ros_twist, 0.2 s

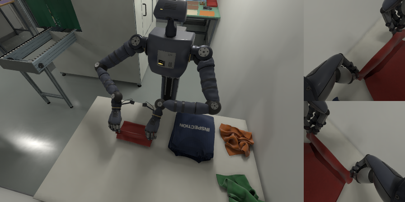R 577 -169 913, 30 4 -95, 88 37 29, 0, tips 16 44 124, 22 55 127, 4 44 122, -13 47 121, -28 49 110. L 550 39 913, 30 4 -95, -95 11 -30, 0, tips 15 -39 125, 21 -52 126, 4 -53 126, -12 -47 122, -28 -49 109. Base. Camera 955 220 1767, -61 -24 -75, -36 93 -1

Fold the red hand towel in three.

right_twist: {linear: {x: -0.073, y: -0.013, z: -0.018}, angular: {x: 0.00, y: -0.19, z: 0.00}}
right_gripper: {position: 0.000}
right_thumb: {thumb_x: 0.000, thumb_y: 0.000, thumb_z: 0.000}
right_index: {index_x: 0.000, index_y: 0.000, index_z: 0.000}
right_middle: {middle_x: 0.000, middle_y: 0.000, middle_z: 0.000}
right_ring: {ring_x: 0.000, ring_y: 0.000, ring_z: 0.000}
right_little: {little_x: 0.000, little_y: 0.000, little_z: 0.000}
left_twist: {linear: {x: -0.067, y: -0.011, z: -0.019}, angular: {x: -0.01, y: -0.17, z: 0.00}}
left_gripper: {position: 0.000}
left_thumb: {thumb_x: 0.000, thumb_y: 0.000, thumb_z: 0.000}
left_index: {index_x: 0.000, index_y: 0.000, index_z: 0.000}
left_middle: {middle_x: 0.000, middle_y: 0.000, middle_z: 0.000}
left_ring: {ring_x: 0.000, ring_y: 0.000, ring_z: 0.000}
left_little: {little_x: 0.000, little_y: 0.000, little_z: 0.000}
cmd_vel: {linear: {x: 0.000, y: 0.000}, angular: {z: 0.00}}
